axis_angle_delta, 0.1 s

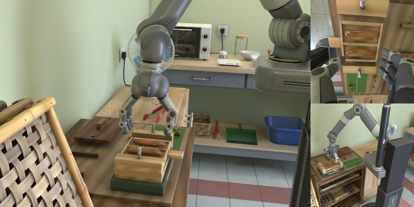R 469 345 146, 3 0 -100, 100 8 3, 101, tips 0 -62 176, 30 63 178, 0 62 178, -30 62 178. Base. Camera 185 1345 545, 24 -92 -30, -96 -26 3

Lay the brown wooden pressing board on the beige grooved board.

position: 2.9 -2.4 2.5; rotation: -0.14 0.90 -0.41 0.1; gripper: 8.3; thumb: 0.0 0.7 0.0; index: 0.0 -1.2 0.0; middle: 0.0 -1.2 0.0; ring: 0.0 -1.2 0.0
base: 0.0 0.0 0.0
